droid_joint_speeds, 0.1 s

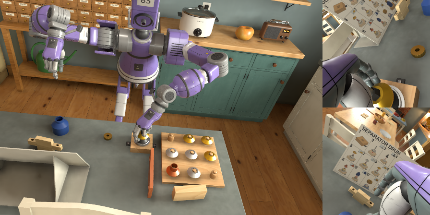R joints 151 78 -83 117 -94 92 -137, 458 -329 307, 0 0 -100, 100 -9 0, 23, tips 15 21 124, 16 73 125, 6 44 74, -10 40 66. L joints -45 143 65 106 77 -37 32, 543 40 75, 0 0 -100, -71 71 0, 54, tips 15 -11 124, 23 -79 126, 6 -79 125, -10 -41 62. Torso joints 364. Base. Camera 1346 -18 888, -77 12 -62, 3 99 14

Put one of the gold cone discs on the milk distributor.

[0.00, 0.00, 0.00, 0.01, 0.00, 0.01, 0.01, 0.76, 0.000, 0.000, 0.000, 0.000, 0.000, 0.000, 0.000, 0.000, 0.000, 0.000, 0.000, 0.000, -0.12, 0.01, -0.08, -0.04, -0.10, 0.15, -0.06, 0.48, 0.000, 0.000, 0.000, 0.000, 0.000, 0.000, 0.000, 0.000, 0.000, 0.000, 0.000, 0.000, 0.000, 0.000, 0.000, 0.00]
